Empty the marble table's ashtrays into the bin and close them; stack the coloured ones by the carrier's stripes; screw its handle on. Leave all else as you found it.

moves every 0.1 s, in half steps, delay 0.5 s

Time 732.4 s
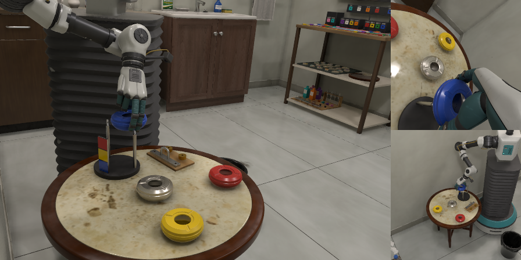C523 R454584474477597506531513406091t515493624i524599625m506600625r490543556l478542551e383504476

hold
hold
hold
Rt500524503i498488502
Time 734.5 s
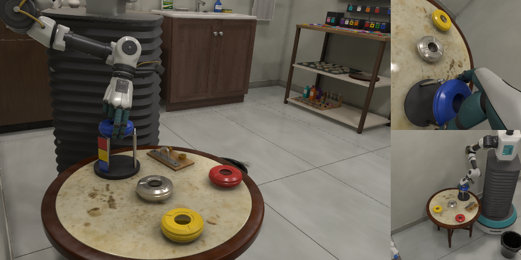C523 R443595482478597510514514402091t515493625i523599625m506600625r490543556l478542551e373521502

R502514500
R502524502
R500530502
R500540502t502523503
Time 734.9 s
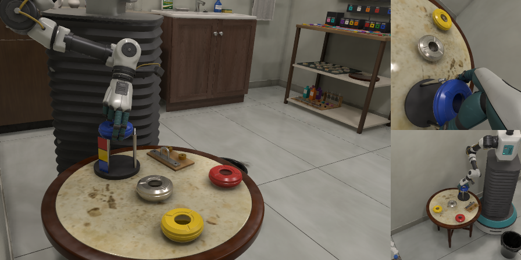C523 R443596482478597510514514402091t514493624i523599625m506600625r490543556l478542551e373522503

R500548502
R502552502
R502552500
R502550500
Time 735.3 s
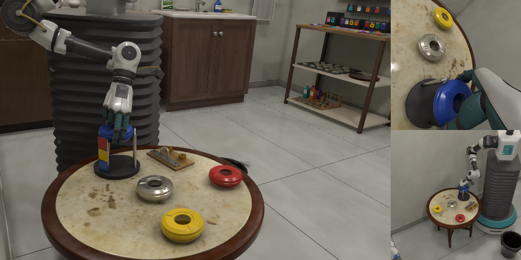C523 R443599482478597510514514402091t514493624i523599625m506600625r490543556l478542551e373524505

R500548502
R502538502
R500526502
R502512500
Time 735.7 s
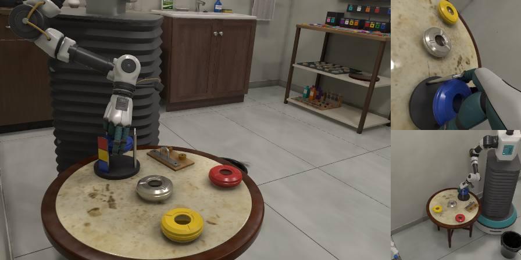C523 R443609482478597510514514402091t515493624i523599625m506600625r490543556l478542551e376529512

hold
hold
Rt501518503i499491502m500493501
Rt500506501i500497500m500498500
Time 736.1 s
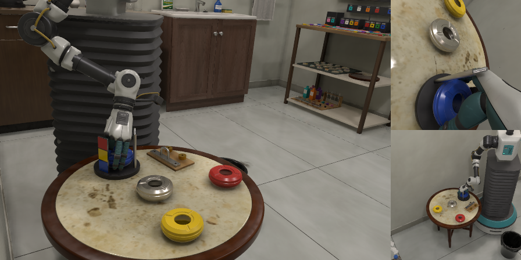C523 R443619482477597510514514402091t515493624i523599625m506600625r490543556l478542551e379533516

Rt500499500i500501500m500501500
Rt500497499i500503500m500503500
Rt501497499m500505500
Rt501498499i500504499m500506500r500498504l500498504
Rt502498500i500506498l500499503
Rt501499500i500507498r500498507l501498506
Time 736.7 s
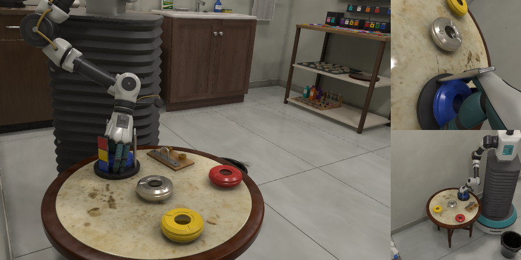C523 R444621482478597511515514402092t514492624i523599625m506599625r490543556l478542551e380534516

Ri500505499r500500504l500500503
Rt500501500i501500500r500500504l500500503
Ri500498501r500500502l500500502
Rr500500502
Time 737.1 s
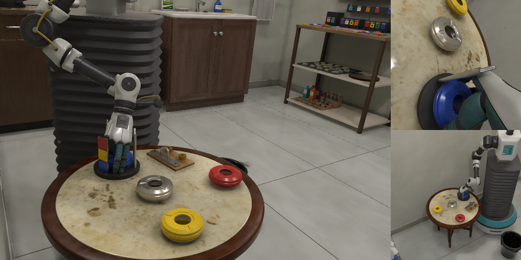C523 R443621482478597510514514402096t514488623i523602625m506604625r490543556l478541551e380534517

Rr500500502
Rl501500501
Rr500499501
R500496500r500499501
